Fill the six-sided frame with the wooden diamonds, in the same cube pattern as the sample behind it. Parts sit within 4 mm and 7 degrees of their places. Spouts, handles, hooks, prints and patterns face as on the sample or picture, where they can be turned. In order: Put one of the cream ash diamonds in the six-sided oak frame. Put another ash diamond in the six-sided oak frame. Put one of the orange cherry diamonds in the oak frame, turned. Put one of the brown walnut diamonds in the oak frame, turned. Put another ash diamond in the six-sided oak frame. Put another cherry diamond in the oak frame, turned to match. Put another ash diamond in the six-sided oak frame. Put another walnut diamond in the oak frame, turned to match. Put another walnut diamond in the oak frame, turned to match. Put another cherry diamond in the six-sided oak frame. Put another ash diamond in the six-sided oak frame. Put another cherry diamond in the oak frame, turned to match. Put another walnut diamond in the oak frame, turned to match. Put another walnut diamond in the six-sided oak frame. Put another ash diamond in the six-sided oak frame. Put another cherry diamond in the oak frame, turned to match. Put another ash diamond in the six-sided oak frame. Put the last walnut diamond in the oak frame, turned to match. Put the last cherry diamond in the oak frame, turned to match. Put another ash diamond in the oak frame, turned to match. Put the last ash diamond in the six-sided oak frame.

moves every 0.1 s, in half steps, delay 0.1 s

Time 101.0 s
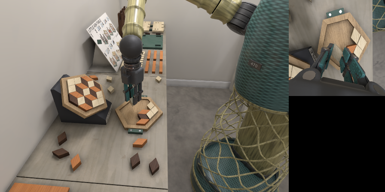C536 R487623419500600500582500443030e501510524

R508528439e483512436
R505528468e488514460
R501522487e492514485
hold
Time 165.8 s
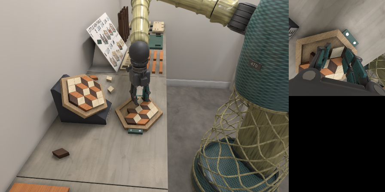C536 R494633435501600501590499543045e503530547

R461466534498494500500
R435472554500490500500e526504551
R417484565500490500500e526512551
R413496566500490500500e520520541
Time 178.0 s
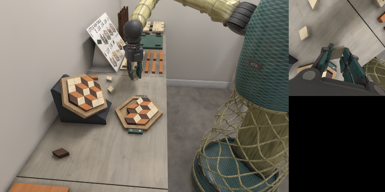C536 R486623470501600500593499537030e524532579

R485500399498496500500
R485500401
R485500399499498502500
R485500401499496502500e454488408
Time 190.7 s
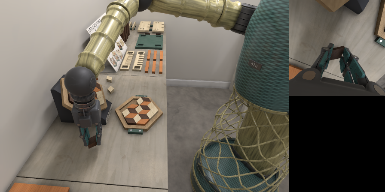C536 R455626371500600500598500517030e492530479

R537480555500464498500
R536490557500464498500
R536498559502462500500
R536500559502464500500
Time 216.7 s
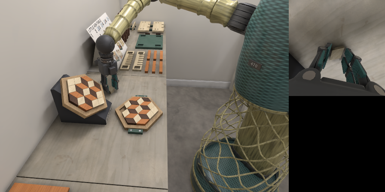C536 R454637465501600500578500563034e510536562

R501500498
hold
hold
hold
R501484498500500500490
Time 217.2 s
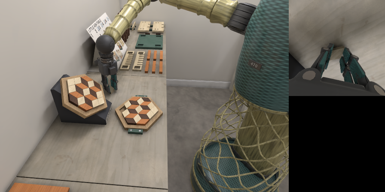C536 R454637465500600500578500563030e510536562

R506466490500502500490
R518448471500506500490
R531442448500510500500
R540456427500512500500e484480465
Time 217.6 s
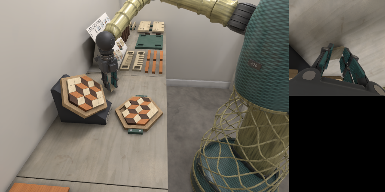C536 R455631462500600500579500561030e510534562

R544478416500512500500
R543494410500512498500
R538498409500512498500
R536500407500512500500
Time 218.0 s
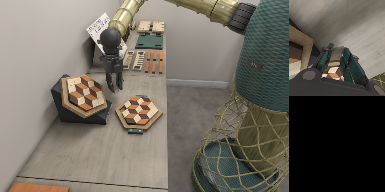C536 R465625445501600500584499553030e505529552

R532502410498512500500
R527508422498510500500
R520516438498508500500
R512518462500506500500
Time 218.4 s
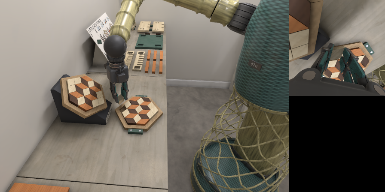C536 R472626425500600500589500545030e498526533

R506516480500504500500
R501510494
hold
hold
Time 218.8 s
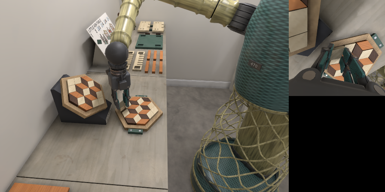C536 R473629421501600500590499543030e497527530

R502498500
hold
hold
R500508498502500501500
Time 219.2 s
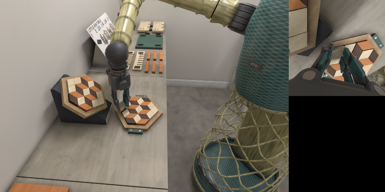C536 R474629421500600500590500543030e497527530

R501514498504500501500
R506514501
R509506502
R509504502
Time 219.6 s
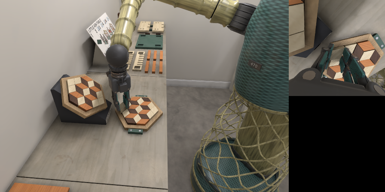C536 R474632421500600502590499543030e497527528

R506504501
R502506500
R500506500500500500515
hold
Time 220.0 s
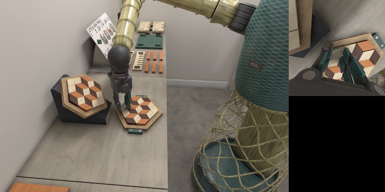C536 R475633421500600502590499543030e497528529

hold
hold
hold
hold
R502490500
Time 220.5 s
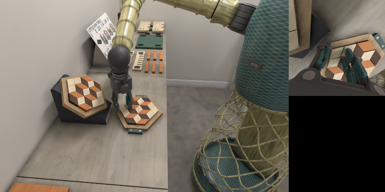C536 R475633421500600502590499543045e497528529

R504474499500500502509e504494507
R510452498
R520432497500500500532
R536422498
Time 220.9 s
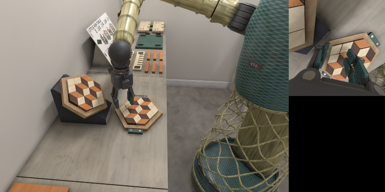C536 R477624421499600502590500543066e498524531

R550420494500500500540
R558430495500500500534
R558442495
R546462495501500498500
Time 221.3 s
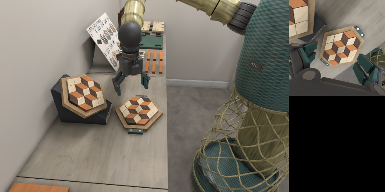C536 R489609421499600501590501543112e502515534

R528478498
R512492497
hold
hold
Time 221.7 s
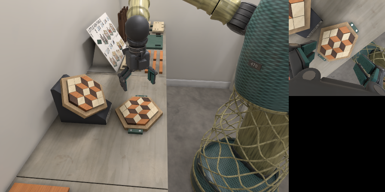C536 R492606421499600502590500543112e503513534

hold
hold
hold
R501500498
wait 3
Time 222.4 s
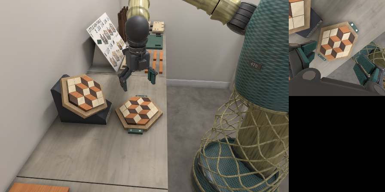C536 R493606420500600502590499543112e503513534

hold
hold
hold
hold
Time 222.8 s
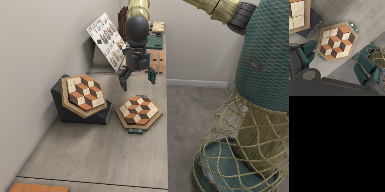C536 R493606420500600502590499543112e503513534

hold
hold
hold
hold
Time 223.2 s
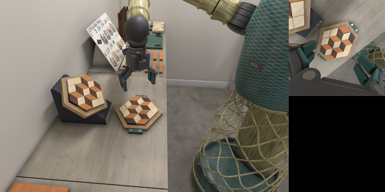C536 R493606420500600502590499543112e503513534

done
